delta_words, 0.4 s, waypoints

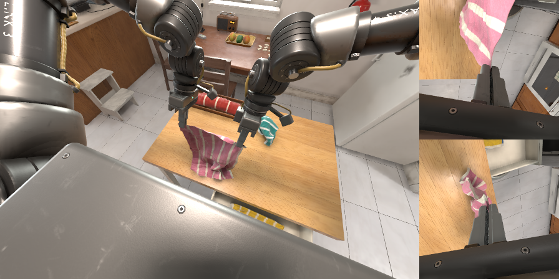R 101 394 239, -17 95 -27, -34 -32 -89, 2. L -96 393 318, -18 95 -27, -34 -32 -88, 2. Base. Camera 1520, 0 84 54, 100 0 0

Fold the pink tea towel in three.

R right 19 down 47 away 47 tipaway 3 close 1 L right 19 down 46 away 47 tipaway 3 close 2 B500500500
